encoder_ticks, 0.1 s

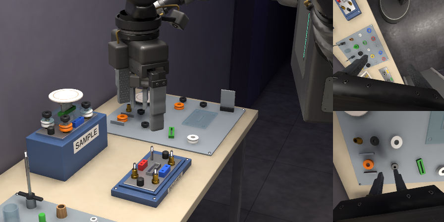R joints 89 38 -120 73 -60 8 43, 576 -394 76, -1 0 -100, -100 10 1, 29. L joints 147 47 -133 123 -73 32 -166, 419 359 400, 0 0 -100, -61 79 0, 110. Torso joints 896. Camera 267 1093 728, 13 -90 -41, -99 -15 1
3056,2481,684,2882,1362,2135,2538,29,3723,2587,536,3447,1212,2408,157,110,896

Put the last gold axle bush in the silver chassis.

3028,2454,652,2697,1385,2221,2415,29,3722,2586,536,3446,1213,2408,157,110,896
